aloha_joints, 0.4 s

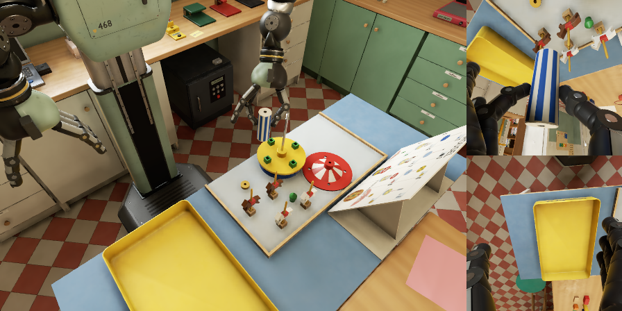R joints 145 54 -129 125 -80 29 63, 425 -298 396, 0 0 -100, 0 100 0, 126, tips 0 -75 145, 23 74 147, 0 74 147, -23 74 147. L joints 99 64 -102 128 -52 -8 17, 506 165 282, 36 -41 -84, 71 71 -5, 30, tips 0 25 145, 23 -79 144, 0 -22 147, -23 -80 144. Torso joints 797. Base. Camera 913 -256 811, -52 40 -76, 62 78 -2
[1.721, 1.123, -1.784, 2.241, -0.903, -0.139, 0.301, 0.23, 0.000, 0.025, 0.145, 0.023, -0.079, 0.144, 0.000, -0.022, 0.147, -0.023, -0.080, 0.144, 2.535, 0.936, -2.255, 2.173, -1.397, 0.508, 1.091, 1.00, 0.000, -0.075, 0.145, 0.023, 0.074, 0.147, 0.000, 0.074, 0.147, -0.023, 0.074, 0.147, 0.797, 0.000, 0.000, 0.000]

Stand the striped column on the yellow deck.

[1.820, 1.352, -1.704, 2.237, -1.044, 0.080, 0.164, 0.12, 0.000, 0.019, 0.143, 0.023, -0.080, 0.144, 0.000, -0.013, 0.144, -0.023, -0.080, 0.144, 2.534, 0.935, -2.255, 2.172, -1.397, 0.508, 1.091, 1.00, 0.000, -0.075, 0.145, 0.023, 0.074, 0.147, 0.000, 0.074, 0.147, -0.023, 0.074, 0.147, 0.797, 0.000, 0.000, 0.000]
